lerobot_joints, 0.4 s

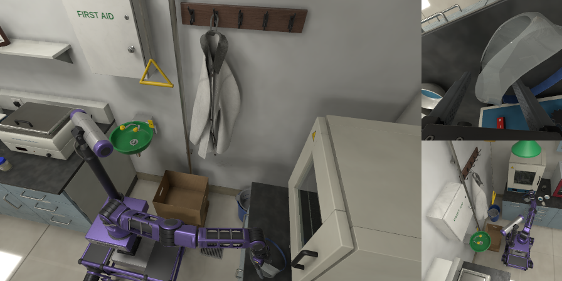R joints 17 70 57 34 116 -73 -142, 784 -69 894, 32 -14 -94, 42 91 0, 71. Torso joints 14. Camera 597 -403 2047, -14 68 -72, 98 20 0
{"j1.pos": 17.2, "j2.pos": 69.7, "j3.pos": 56.7, "j4.pos": 34.3, "j5.pos": 116.2, "j6.pos": -73.3, "j7.pos": -142.4, "grip.pos": 89, "t1.pos": 14.0}

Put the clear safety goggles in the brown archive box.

{"j1.pos": 17.2, "j2.pos": 69.7, "j3.pos": 56.7, "j4.pos": 34.3, "j5.pos": 116.2, "j6.pos": -73.3, "j7.pos": -142.4, "grip.pos": 81, "t1.pos": 14.0}
